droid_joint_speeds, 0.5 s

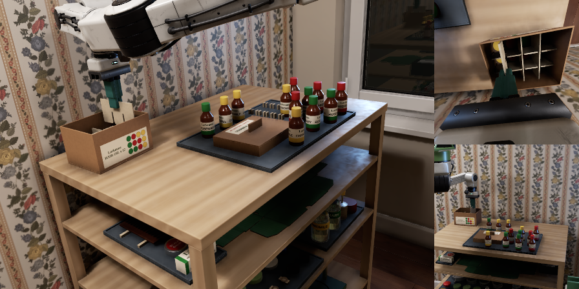R joints -40 75 77 58 -71 -93 -21, 938 84 136, 0 -1 -100, -9 100 -1, 2. Torso joints 440. Base. Camera 50 644 412, 64 -67 -38, -74 -66 -8

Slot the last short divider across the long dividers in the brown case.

[0.02, -0.11, 0.02, -0.08, 0.08, 0.11, 0.06, 1.00, 0.000, 0.000, 0.000, 0.000]
